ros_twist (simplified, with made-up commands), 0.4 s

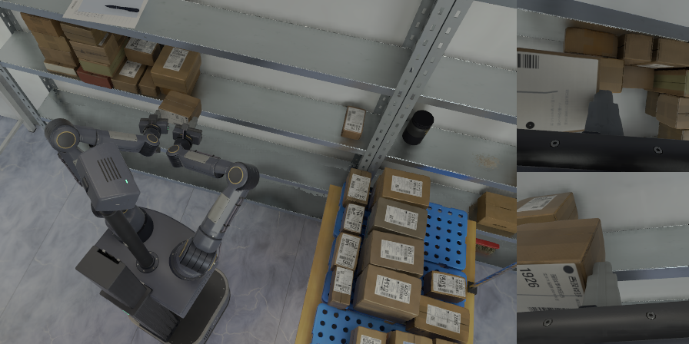R 534 127 1167, 92 30 -25, 30 -95 -4, 0. L 484 278 1169, 81 47 -34, -50 87 1, 0. Base. Camera -245 -591 2583, 43 22 -87, 50 -87 2

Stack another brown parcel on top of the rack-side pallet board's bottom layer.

right_twist: {linear: {x: -0.001, y: 0.001, z: 0.000}, angular: {x: 0.00, y: 0.00, z: 0.00}}
right_gripper: {position: 0.000}
left_twist: {linear: {x: -0.001, y: 0.001, z: 0.000}, angular: {x: 0.00, y: 0.00, z: 0.00}}
left_gripper: {position: 0.000}
cmd_vel: {linear: {x: 0.007, y: -0.003}, angular: {z: -0.018}}
